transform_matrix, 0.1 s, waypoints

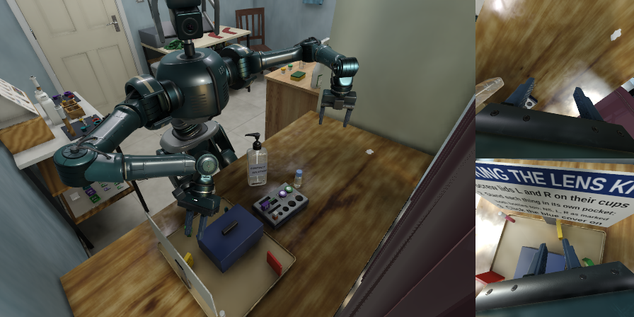R 410 -340 135, 20 -51 -84, -93 -38 1, 30. L 475 297 233, 0 0 -100, 88 47 0, 78. Base. Camera 799 -509 744, -56 52 -65, 71 71 -5
right matrix: 0.319 -0.926 0.202 0.410 -0.774 -0.377 -0.509 -0.340 0.547 0.006 -0.837 0.135; gripper: 0.030
left matrix: -0.475 0.880 0.004 0.475 0.880 0.475 -0.002 0.297 -0.003 0.003 -1.000 0.233; gripper: 0.078
base: 0.000 0.000 0.000

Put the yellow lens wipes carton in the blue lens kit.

right matrix: 0.268 -0.946 0.183 0.407 -0.768 -0.324 -0.552 -0.356 0.581 0.007 -0.814 0.118
left matrix: -0.475 0.880 0.004 0.476 0.880 0.475 -0.001 0.297 -0.003 0.003 -1.000 0.234
base: 0.001 -0.001 0.000
